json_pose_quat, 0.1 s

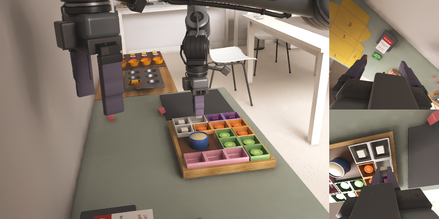R 26 -210 69, 0 0 -100, -26 -96 0, 20. L 394 187 337, 5 4 -100, 22 -98 -3, 94. Base. Camera 462 658 517, -32 -86 -41, -93 37 -7
{"right": {"position": [0.026, -0.210, 0.069], "rotation": [0.000, -0.991, 0.133, 0.000], "gripper": 0.020}, "left": {"position": [0.394, 0.187, 0.337], "rotation": [0.018, -0.994, -0.108, -0.026], "gripper": 0.094}, "base": [0.000, 0.000, 0.000]}

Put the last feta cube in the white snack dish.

{"right": {"position": [0.026, -0.210, 0.068], "rotation": [0.001, -0.991, 0.132, 0.000], "gripper": 0.018}}
